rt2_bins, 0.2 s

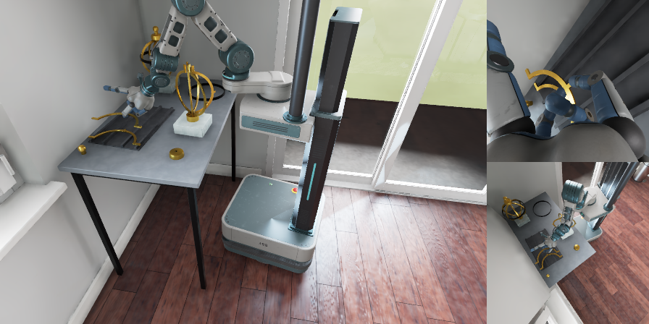R 628 255 841, 69 6 -72, -72 -2 -69, 84, tips 0 -126 136, 16 0 157, 0 -23 99, -15 0 157. Base. Camera -201 1129 1457, 26 -74 -62, -94 -34 2

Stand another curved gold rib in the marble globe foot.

0 123 130 144 146 131 98 122 128 128 128 128 128 128 128 128 128 128 128 128 128 128 128
